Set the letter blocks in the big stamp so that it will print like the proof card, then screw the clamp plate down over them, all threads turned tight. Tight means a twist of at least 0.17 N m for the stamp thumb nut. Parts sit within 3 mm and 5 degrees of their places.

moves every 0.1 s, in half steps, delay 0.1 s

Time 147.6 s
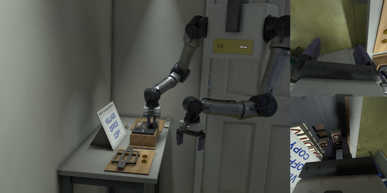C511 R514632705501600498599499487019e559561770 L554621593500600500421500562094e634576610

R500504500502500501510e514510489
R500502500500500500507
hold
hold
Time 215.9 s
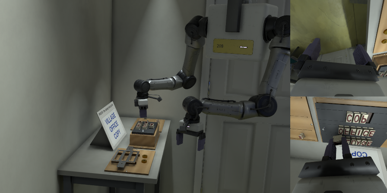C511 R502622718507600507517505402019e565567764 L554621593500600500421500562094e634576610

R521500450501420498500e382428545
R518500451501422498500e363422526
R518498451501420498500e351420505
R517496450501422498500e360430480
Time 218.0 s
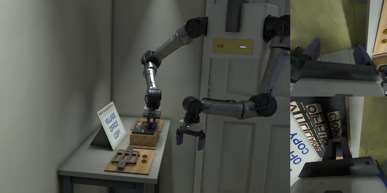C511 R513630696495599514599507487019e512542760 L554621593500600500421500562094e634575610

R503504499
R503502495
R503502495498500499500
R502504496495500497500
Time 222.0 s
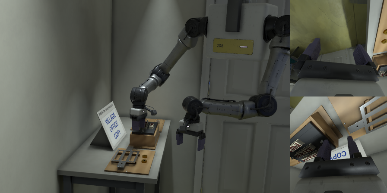C511 R495625669500600500444500417048e524564745 L554621593500600500421500562094e634575610

R474500459500584500500
R474502459502584501500
R474506459502582501500
R476520463500578500500
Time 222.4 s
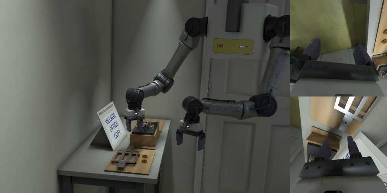C511 R490625660501600500407501463048e530572732 L554621593500600500421500562094e634575610

R479536467499570502500
R483554476500554500500
R489560483500538500500
R496550491500520500500
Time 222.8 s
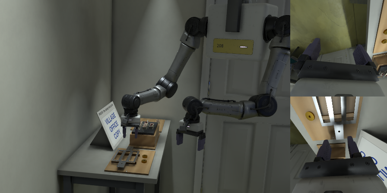C511 R486634654501600500400501508048e534576719 L554621593500600500421500562094e634575610

R499532497
R500516500501500503500
hold
R500500500
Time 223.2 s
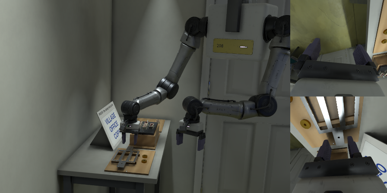C511 R486640653500600500401500514048e536577716 L554621593500600500421500562094e634575610

hold
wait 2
R499510502
R501518503
R502526501
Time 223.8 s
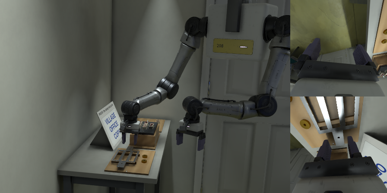C511 R485641653500600500401500513048e536577716 L554621593500600500421500562094e634575610

R500528500
R500528500
R500522500
R500516500
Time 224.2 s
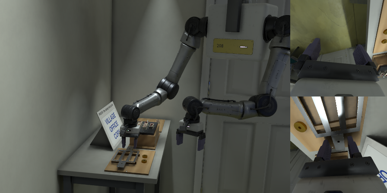C511 R486646654500600500401500513048e536578714 L554621593500600500421500562094e634575610

R500510500
hold
hold
R500500500500502500460
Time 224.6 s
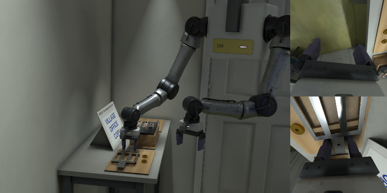C511 R486649653500600500401500513048e536578713 L554621593500600500421500562094e634575610

R500500500500502500460
R500502500500500500460
R500500500500500500460
R500500500500500500465
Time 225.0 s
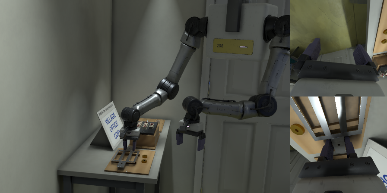C511 R486649653500600500401500514032e536578713 L554621593500600500421500562094e634575610

hold
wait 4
R500490500
R499478502
R501456507
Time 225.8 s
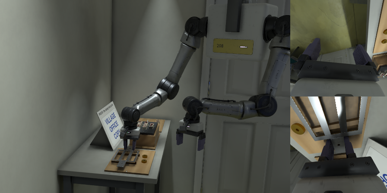C511 R486648654500600501401500514032e536578713 L554621593500600500421500562094e634575610

R505438516498500499500e509502534
R513424540
R522420567
R528432598
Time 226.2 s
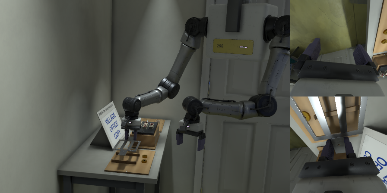C511 R487634659500600500401500514032e538578721 L554621593500600500421500562094e634576610

R535450615
R542472625
R542488627e558468611
R542498629e563462604
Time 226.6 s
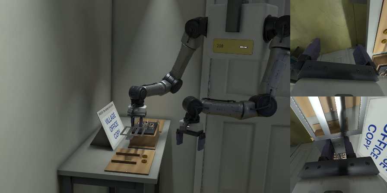C511 R494625683500600500401500514032e544574744 L554621593500600500421500562094e634576610

R541502627e563456600
R541502627e562448595
R539500626e563444588
R536498618e560444576
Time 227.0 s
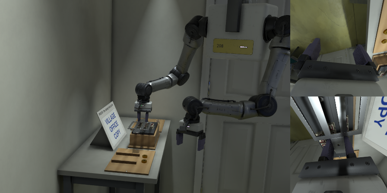C511 R502625709500600500401500514032e557565765 L554621593500600500421500562094e634576610

R535500603
R525500578
R516502551
R506508523
